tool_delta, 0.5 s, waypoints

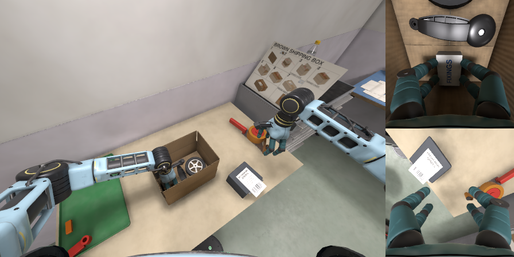R 307 491 333, 0 100 -1, 0 1 100, 69, tips 19 -43 131, 19 42 131, -19 43 131, -19 -43 131. L -117 695 257, 0 100 0, 52 0 -86, 38, tips 19 26 130, 19 -28 131, -19 -28 131, -19 26 131. Base. Head 0 50. Camera 732, 0 76 65, 100 0 0

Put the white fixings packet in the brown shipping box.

R500500500500500500501t500500500i500500500r500500500 L500500500500500500504t500504500i500497500m500497500r500504500 B500500500
